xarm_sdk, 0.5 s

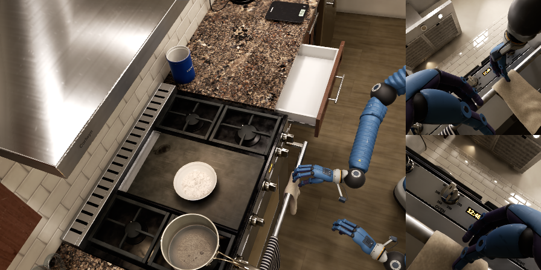R 954 -157 776, 72 -37 -58, 43 -43 80, 30, tips 15 19 145, 23 64 143, 6 64 142, -11 65 138. L 904 94 736, 38 -73 -56, -27 50 -83, 37, tips 15 -16 145, 23 -67 142, 6 -67 142, -11 -68 137. Camera 1418 565 2310, -9 -61 -79, -92 36 -17
right.set_servo_cartesian([954.3, -156.6, 775.8, 126.2, -8.5, 56.3])
right.set_gripper_position(221)
right.move_thumb(14.9, 18.7, 144.5)
right.move_index(23.1, 63.8, 142.6)
right.move_middle(5.9, 64.1, 142.1)
right.move_ring(-10.5, 65.2, 137.7)
left.set_servo_cartesian([903.6, 93.7, 736.2, -124.3, -0.2, -152.1])
left.set_gripper_position(268)
left.move_thumb(14.6, -15.6, 144.6)
left.move_index(23.0, -67.3, 142.2)
left.move_middle(5.9, -67.2, 141.8)
left.move_ring(-10.5, -68.0, 137.3)

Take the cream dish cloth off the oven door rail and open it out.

right.set_servo_cartesian([963.0, -160.8, 768.5, 126.3, -8.6, 56.4])
right.set_gripper_position(156)
right.move_thumb(14.9, 24.3, 144.5)
right.move_index(22.9, 58.3, 142.5)
right.move_middle(5.9, 58.8, 142.0)
right.move_ring(-10.5, 60.0, 137.7)
left.set_servo_cartesian([903.6, 93.8, 736.2, -124.3, -0.2, -152.1])
left.set_gripper_position(267)
left.move_thumb(14.7, -16.3, 144.6)
left.move_index(23.0, -66.4, 142.1)
left.move_ring(-10.5, -67.9, 137.2)
